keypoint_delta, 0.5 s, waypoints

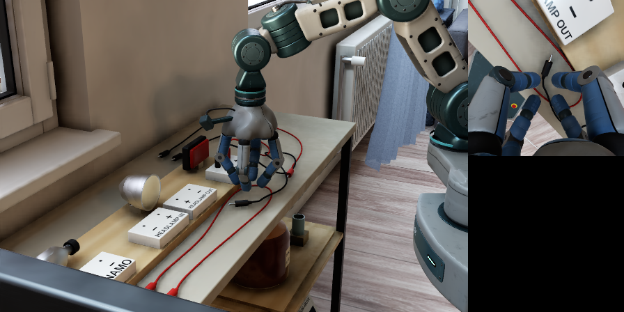R 32 516 1173, 0 100 0, 25 0 97, 29, tips 0 -24 158, 24 0 157, 0 24 158, -25 0 158. Base. Camera 576, 0 37 93, 100 0 0

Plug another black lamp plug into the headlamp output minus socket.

R499521496487501506516500494t500500501i501500499m500500499r500500499
